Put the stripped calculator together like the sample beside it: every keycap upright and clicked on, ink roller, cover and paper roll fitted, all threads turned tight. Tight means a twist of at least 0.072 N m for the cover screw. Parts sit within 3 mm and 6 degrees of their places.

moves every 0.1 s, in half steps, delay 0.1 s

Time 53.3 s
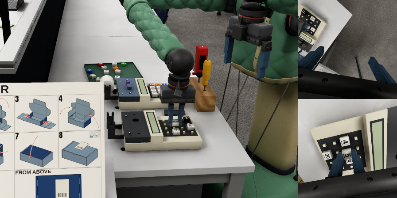C525 R531663548500600500401500486021e491578666 L567592498500600500554500416110e689569499

R500514503
R501516501
R501518501
R501512501
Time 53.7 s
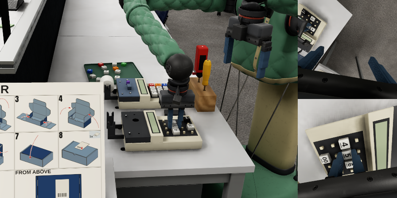C525 R530667548500600500401500486021e491581665 L567592498500600500554500416110e689569499

hold
hold
R501504501500500500500
R501498501500500500510
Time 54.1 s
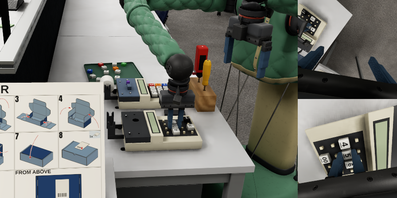C525 R530667548500600500401500486021e491581665 L567592498500600500554500416110e689569499

R501498501500500500509
hold
hold
R501492504
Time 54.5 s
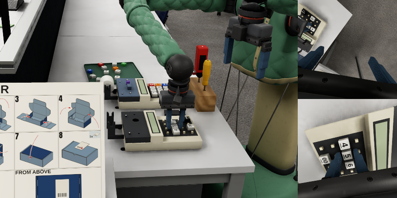C525 R530667548500600500401500487030e491581665 L567592497500600500554500416110e689569499

R497472511
R492452526500502500500
R483452558500506500500
R476466588500508500500
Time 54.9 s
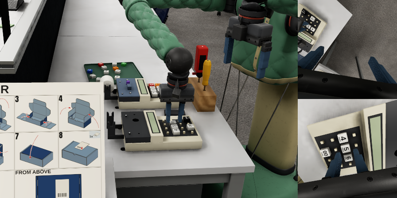C525 R529661552500600500401500488030e489578668 L567592497500600500554500416110e689569499

R469480604500510500500
R468490608500510500500e465490585
R468496608501510499500
R469496604501508499500
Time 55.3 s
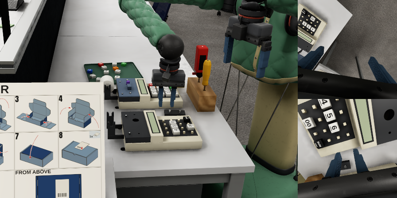C525 R524657571499600500400499494030e481573687 L567592498500600500554500416110e689569499

R468498608500510500500
R468498608500510500500
R469498607501508499500e482502594
R468498605501508499500e486500595
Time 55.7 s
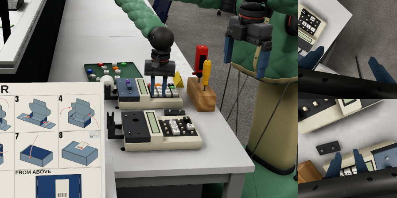C525 R516657596500600499400500501030e475572709 L567592498500600500554500416110e689569499

R468498605500510500500e490500599
R468498608501510501500
R468496608501510501500
R471498605501508499500
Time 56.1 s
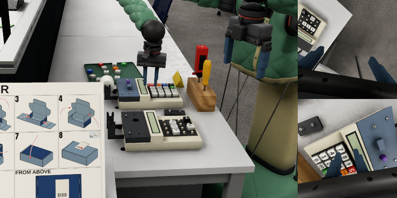C525 R509657619499600500400500508030e473571733 L567592498500600500554500416110e689569499

R468500608501508499500e507508607
R469498607500510500500e514504603
R468496608500510500500e519510610
R468498605501508499500e523514606
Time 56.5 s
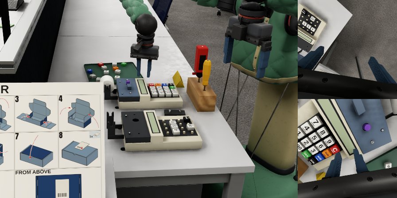C525 R503657641500600499401500515030e475571758 L567592498500600500554500416110e689569499

R468498605501508499500e529512606
R469498604501510501500e533518604
R469498607501510501500e540514605
R469498607500510500500
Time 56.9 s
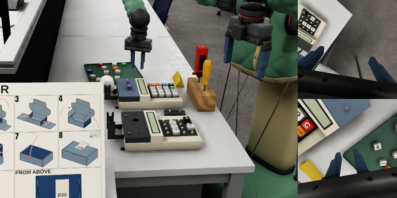C525 R496657664500600500402500522030e482574784 L567592498500600500554500416110e689569499

R469498607500510500500
R468498605500508500500
R468498605501508499500e558520592
R468500605503510500500e559522585
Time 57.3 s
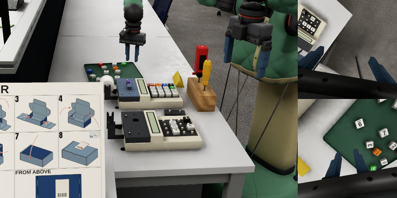C525 R489657687500600499404500528030e495579808 L567592498500600500554500416110e689569499

R469504604501510501500e564524581
R469512604500510500500e566528578
R472526598500508500500e563528567
R477540584501508501500
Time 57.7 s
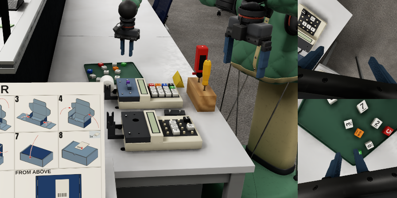C525 R482659709500600499406501535030e510585828 L567592498500600500554500416110e689569499

R484546554501506501500
R493540524500504500500
R497524509
R500506503501502501500
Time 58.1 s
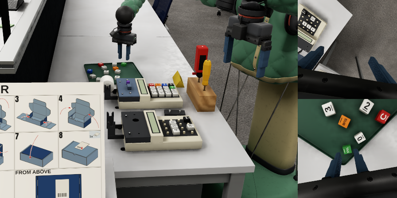C525 R479669719500600500408501539030e519589836 L566592498500600500554500416110e689569499

hold
R503496500
hold
hold
hold
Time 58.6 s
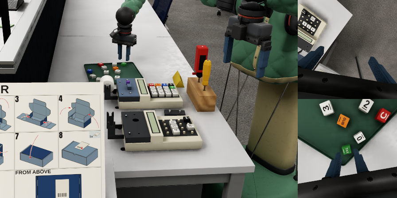C525 R479669719500600500408500539030e519589836 L566592498500600500554500416110e689569499

R501496499
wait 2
R503498500
hold
R503506500
R503518500
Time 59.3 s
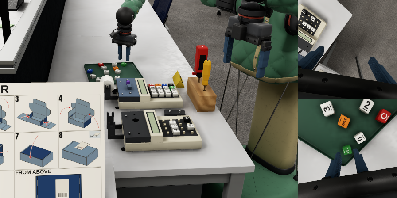C525 R479669718500600500408500539030e518589836 L566592498500600500554500416110e689569499

R501524499
R501520499
R503512500
R501504501
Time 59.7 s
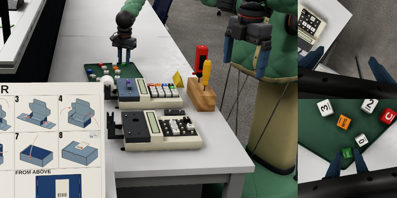C525 R479674718500600500408500539030e517589835 L566592498500600500554500416110e689569499

R501500501
hold
R503498500500500500470
hold
hold
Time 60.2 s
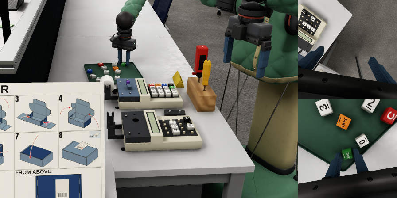C525 R479675718500600500408500539030e517589835 L566592498500600500554500416110e689569499

hold
R501492501
R503470500
R506446494500498500500
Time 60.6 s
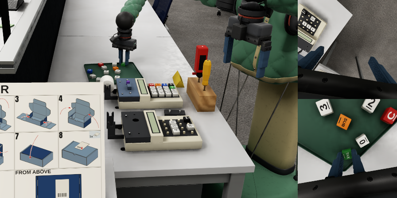C525 R480674718500600500408500539021e517589835 L566592498500600500554500416110e689569499

R512430470500494500500
R522428446500492500500
R531444422500492500500e438468437
R538468409499492499500e428464422
